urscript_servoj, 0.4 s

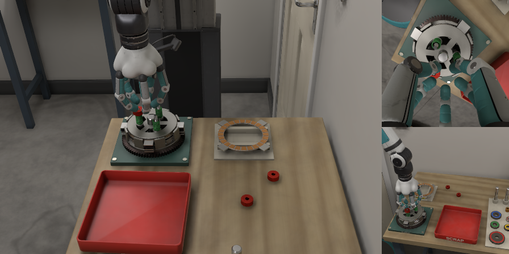R joints 3 30 123 1 27 13, 491 -22 978, 0 1 -100, 96 -29 0, 31, tips 0 -24 146, 22 -7 146, 14 20 146, -13 19 146, -22 -8 146. Torso joints 816. Base. Camera 1372 173 1562, -80 -8 -59, -7 100 -5
servoj([0.0560, 0.5170, 2.1443, 0.0163, 0.4754, 0.2194])
rq_move(204)
set_thumb([0.000, -0.024, 0.146])
set_index([0.022, -0.007, 0.146])
set_middle([0.014, 0.020, 0.146])
set_ring([-0.013, 0.019, 0.146])
set_little([-0.022, -0.008, 0.146])
set_torso([0.816])
set_base([0.000, 0.000, 0.0000])

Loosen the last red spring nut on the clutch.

servoj([0.0996, 0.4978, 2.1837, 0.0086, 0.4581, 0.2989])
set_ring([-0.014, 0.019, 0.146])
